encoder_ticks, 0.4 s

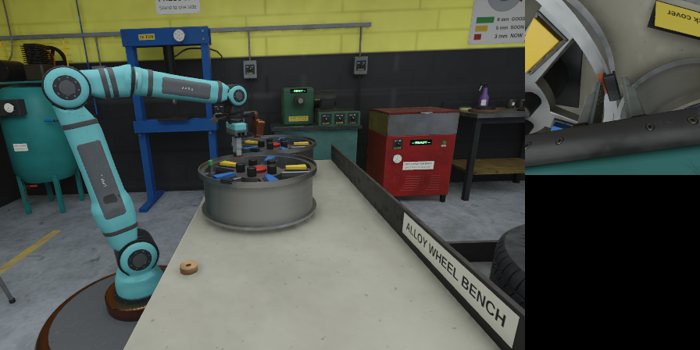R joints 28 -15 115 0 80 6, 444 -208 173, 0 0 -100, 57 82 0, 25. Base. Camera -564 -931 435, 82 50 -28, 51 -86 -3
2372,1873,3358,2048,2960,2118,25,0,0,2048

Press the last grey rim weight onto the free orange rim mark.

2373,1871,3281,2048,3038,2117,25,0,0,2048
